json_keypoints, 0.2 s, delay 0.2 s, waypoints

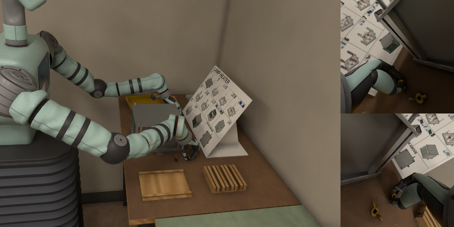R 614 -61 12, -2 -1 -100, 93 37 -3, 10, tips 12 27 104, 19 49 105, 5 50 104. L 615 276 12, -3 1 -100, -93 38 3, 10, tips 12 -27 104, 20 -48 105, 6 -51 105. Base. Camera 298 -986 708, 21 86 -46, 98 -19 8
{"right": {"points": [617.3, -59.8, 132.2, 600.6, -66.6, 12.6, 628.3, -55.6, 11.8], "thumb": [11.9, 27.1, 104.2], "index": [19.3, 49.2, 105.1], "middle": [5.2, 49.8, 104.5]}, "left": {"points": [618.7, 275.2, 132.3, 601.6, 281.7, 12.7, 629.3, 270.5, 11.9], "thumb": [11.9, -26.7, 104.4], "index": [19.7, -48.0, 104.8], "middle": [5.7, -50.6, 104.9]}, "base": [0.0, 0.0, 0.000]}

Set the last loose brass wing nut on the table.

{"right": {"points": [618.1, -60.0, 134.6, 598.6, -67.9, 15.1, 631.7, -54.8, 14.2], "thumb": [12.0, 23.1, 104.2], "index": [19.4, 54.7, 105.1], "middle": [5.2, 54.9, 104.5]}, "left": {"points": [619.3, 275.4, 134.1, 599.4, 283.0, 14.7, 632.3, 269.9, 13.7], "thumb": [11.9, -23.2, 104.4], "index": [19.7, -53.0, 104.8], "middle": [5.7, -55.1, 104.9]}, "base": [-0.4, -0.8, 0.000]}
